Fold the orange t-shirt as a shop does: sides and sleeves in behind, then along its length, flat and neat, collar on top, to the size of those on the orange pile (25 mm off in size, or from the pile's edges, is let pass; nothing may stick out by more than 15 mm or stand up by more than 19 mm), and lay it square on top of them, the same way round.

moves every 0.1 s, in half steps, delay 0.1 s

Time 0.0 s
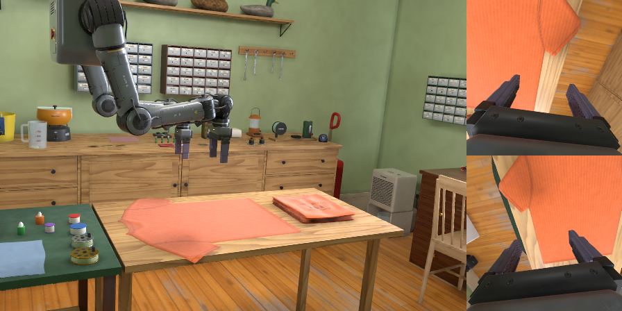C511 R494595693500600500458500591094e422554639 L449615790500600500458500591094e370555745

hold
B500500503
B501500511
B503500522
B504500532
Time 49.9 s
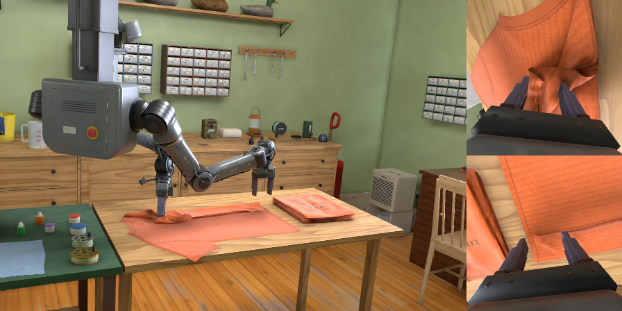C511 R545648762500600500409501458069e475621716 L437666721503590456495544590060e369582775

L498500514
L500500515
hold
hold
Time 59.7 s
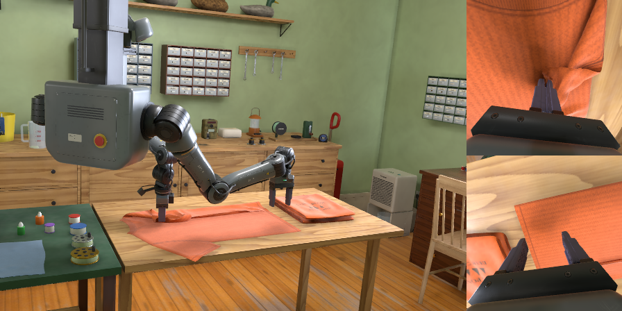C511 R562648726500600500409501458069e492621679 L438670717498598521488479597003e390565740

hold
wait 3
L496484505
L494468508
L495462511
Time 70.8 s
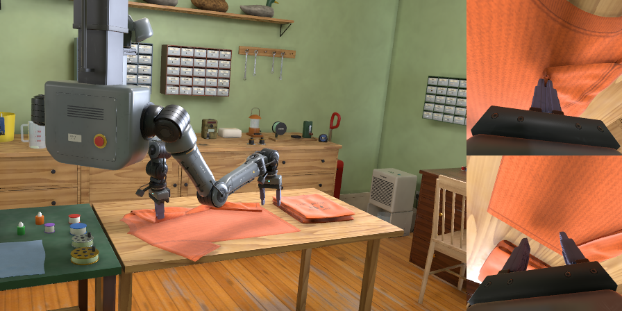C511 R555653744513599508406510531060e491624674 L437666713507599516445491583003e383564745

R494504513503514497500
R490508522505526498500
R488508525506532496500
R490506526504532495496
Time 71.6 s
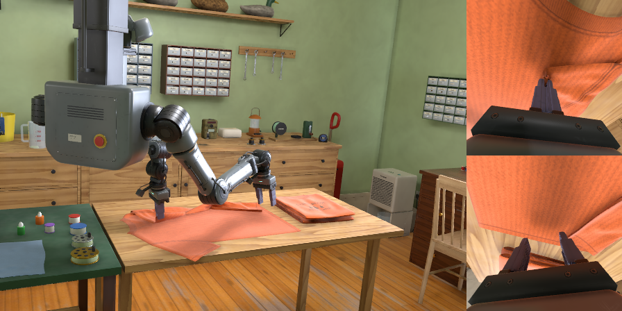C511 R551656753521597508425511566054e491623676 L437666713507599516445491583003e383564745

R489506524506530496500
R489508524504530495497e503486523
R491506524504530495500
R491506524506528496500
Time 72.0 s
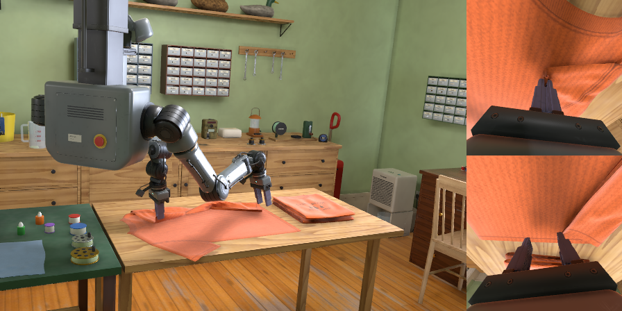C511 R549658758526596506443510582051e492621679 L437666713507599516445491583003e383564745

R489506524505528498500
R488508521503528497497
R490506522504526495500
R491506520504526495500
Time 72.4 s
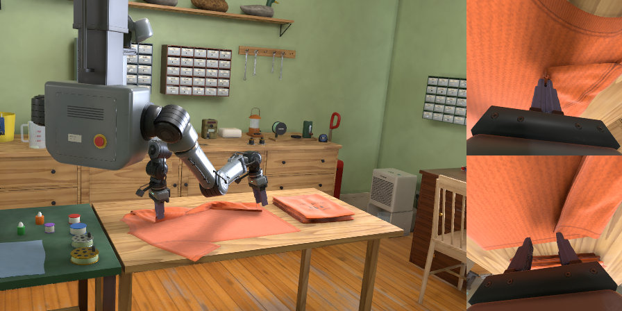C511 R547659763530595503463508592048e491618685 L437666713507599516445491583003e383564745

R492506518503526497500
R492504518505524498500
R492504518503522497500
R493506516503520497497
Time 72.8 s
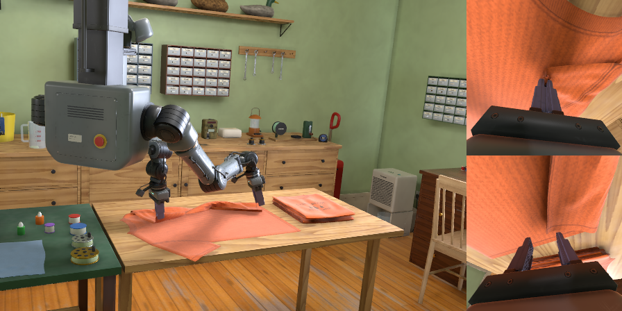C511 R545660767532595501482506598048e490614690 L437666713507599516445491583003e383564745

R493506516503518497500
R492504514503518497500
R494502513503516497500
R496502509503514499500
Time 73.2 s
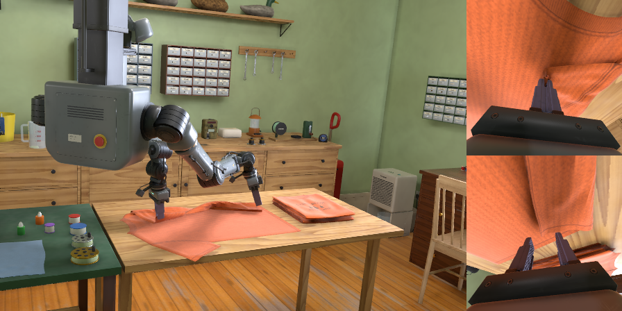C511 R543661771534594498496503600045e487611695 L437666713507599516445491583003e383564745

R498502505
hold
hold
R499502497
R499510497
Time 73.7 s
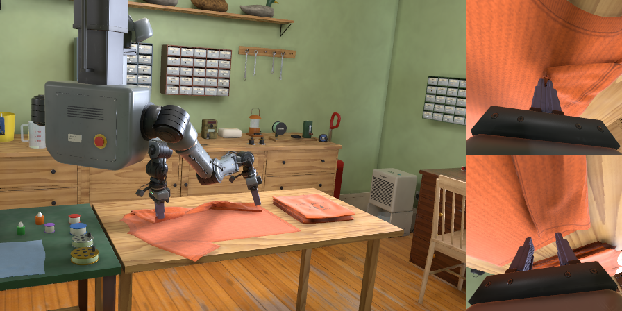C511 R543662772534594497501503600045e486609697 L437666713507599516445491583003e383564745

R498518499
R498520499
R499518497500500500503
R499518497
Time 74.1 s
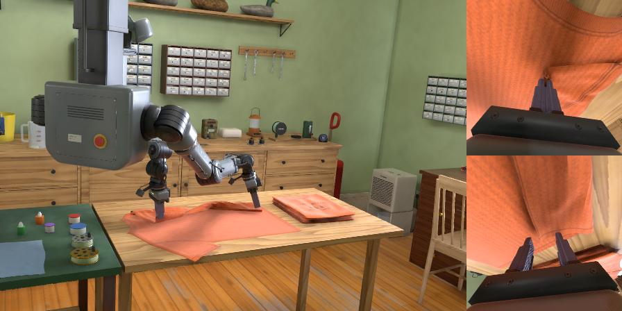C511 R542665772534594497500503600045e485610697 L437666713507599516445491583003e383564745

R499520497
R499520497
R498518499500500500494
R499512502
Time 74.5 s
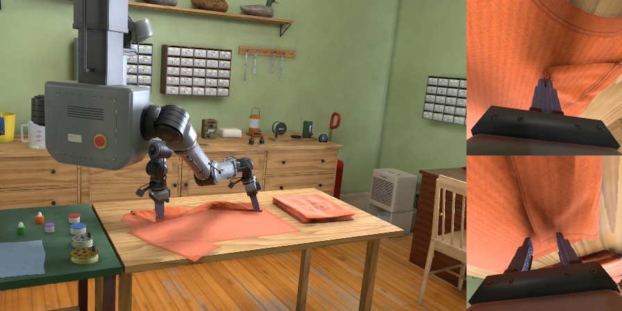C511 R542669771534594497500503600048e484611697 L437666713507599516445491583003e383564745

R500504504500500500488
R499500506
R499502506500500500483
R499502506
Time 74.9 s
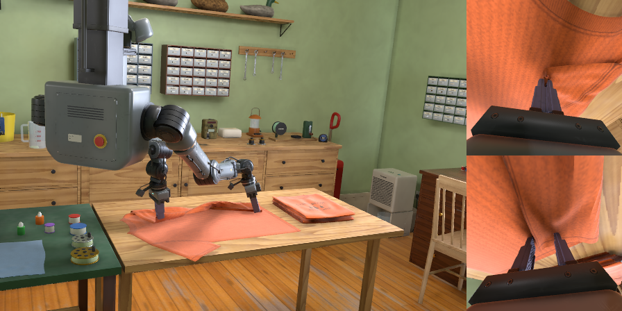C511 R542670772534594497500503600036e483610698 L437666713507599516445491583003e383564745

R500500504500500500494
R500500504
R500502504500500500494
R499502506
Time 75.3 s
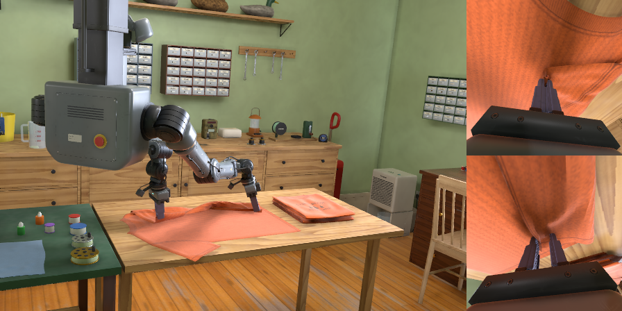C511 R542671773534594497501503600024e483609699 L437666713507599516445491583003e383564745

R499500506498500499494
R501500507
R502500505500500500496
R500500504
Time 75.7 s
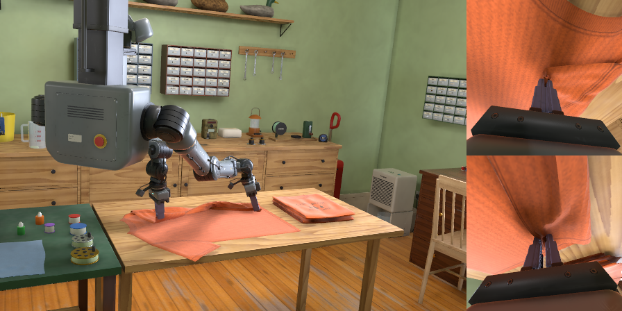C511 R542671775535594497501503600012e483607701 L437666713507599516445491583003e383564745

R499500506500500500495
R499500506
R499500506
hold
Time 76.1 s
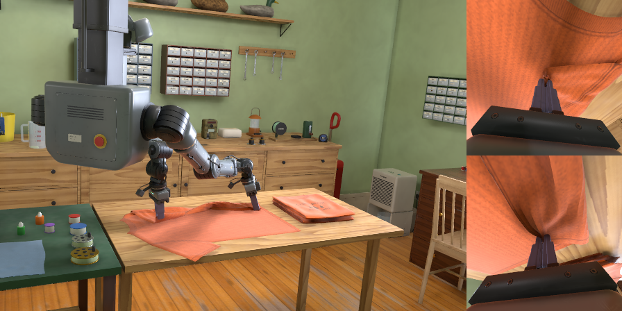C511 R542670776534594497501503600004e483605702 L437666713507599516445491583003e383564745

hold
hold
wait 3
R504496502501494498500 L501502498
R506490501503486499500
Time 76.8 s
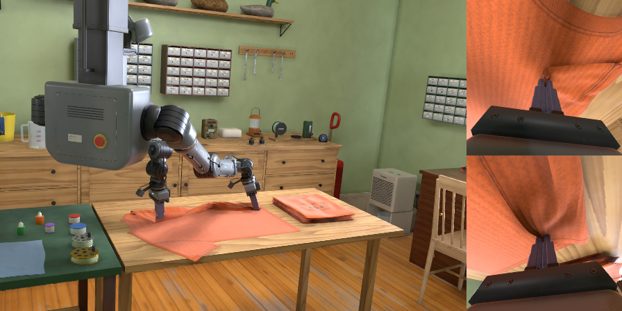C511 R542670776535594497500503600004e483605703 L437666713507599516445491583003e383564745

R509486500503484499500 L502502496499498497500
R510486502501486498500
R509486504501486498500 L502500496498500499500
R509486504501484498500 L502500496
